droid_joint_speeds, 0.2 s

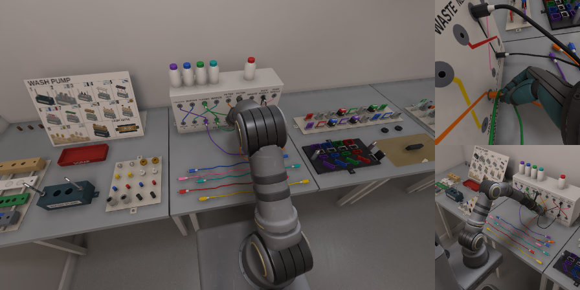R joints -8 37 -12 98 127 -20 -3, 624 -73 76, 79 16 -59, -19 -85 -49, 0, tips 9 33 105, 14 47 105, 5 37 55. Torso joints 569. Base. Head -10 51. Camera 14 146 675, 62 -11 -78, -17 -98 0

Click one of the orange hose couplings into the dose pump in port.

[0.00, -0.12, -0.01, 0.11, -0.02, 0.00, -0.01, 1.00, -0.001, -0.016, 0.001, -0.002, 0.006, 0.005, 0.000, 0.000, 0.005, 0.000, 0.000, 0.000, 0.00, 0.00, 0.00]
